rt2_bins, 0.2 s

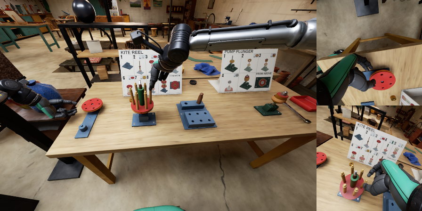R 559 -15 1006, 3 32 -95, 100 -8 1, 12, tips 16 28 125, 15 66 126, 6 44 68, -10 42 60, -22 41 56. L 618 404 846, 46 -79 -41, 22 -35 91, 32, tips 15 -23 125, 24 -70 126, 6 -71 125, -10 -40 66, -22 -39 59. Base. Head -5 32. Camera 170 -7 1247, 73 -7 -68, -9 -100 2

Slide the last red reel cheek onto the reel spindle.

0 126 113 127 136 127 125 225 128 128 128 128 128 127 128 127 131 128 128 132 128 129 127 133 120 117 128 128 128 171 128 128 128 128 128 128 128 128 128 128 128 128 128 128 128 128 128 128 128 128
